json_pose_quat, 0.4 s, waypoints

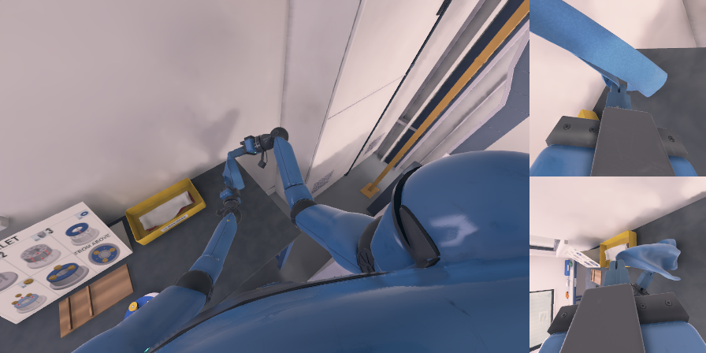R 674 -118 281, 37 79 -49, 33 -60 -72, 2. L 655 -66 99, 93 -16 -33, -36 -44 -82, 2. Base. Camera 98 -28 906, 54 -22 -81, -38 -92 0
{"right": {"position": [0.674, -0.118, 0.281], "rotation": [0.440, -0.861, -0.068, -0.247], "gripper": 0.002}, "left": {"position": [0.655, -0.066, 0.099], "rotation": [0.249, -0.666, 0.468, -0.524], "gripper": 0.002}, "base": [0.000, 0.000, 0.000]}

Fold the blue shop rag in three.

{"right": {"position": [0.667, -0.124, 0.283], "rotation": [0.387, -0.869, -0.153, -0.268]}, "left": {"position": [0.644, -0.049, 0.113], "rotation": [0.251, -0.672, 0.481, -0.504], "gripper": 0.000}}
